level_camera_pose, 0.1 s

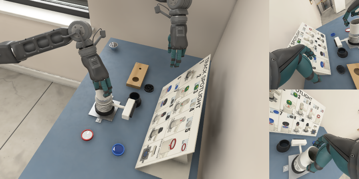R -100 634 551, 0 100 -1, 52 -1 -85, 68, tips 15 5 124, 24 88 125, 6 88 125, -10 40 66. L 179 587 681, -1 100 3, -10 -3 99, 71, tips 15 -4 125, 23 -90 126, 6 -90 126, -10 -40 66. Base. Camera 788, 3 76 65, 100 -4 0
R475659388500600499552499415068t500500500i500500500m500500500r500500500 L545647420499600503490497599071t500500500i500500500m500500500r500500500 B500500500

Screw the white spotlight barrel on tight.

R475658388500600500587500451068 Lt500499500
